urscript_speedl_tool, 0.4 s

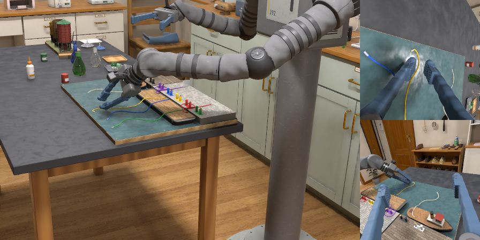R -124 381 2051, -52 7 -85, -86 -6 51, 124. L -250 580 1656, -66 66 36, -28 -66 69, 17. Camera 1430, 1 36 93, 100 -2 0

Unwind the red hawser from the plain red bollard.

speedl(in_tool([0.000, 0.000, 0.000, 0.00, 0.00, 0.00]), a=5) # right
rq_move(0) # right
speedl(in_tool([-0.057, 0.042, -0.180, -0.01, -0.15, 0.11]), a=5) # left
rq_move(220) # left
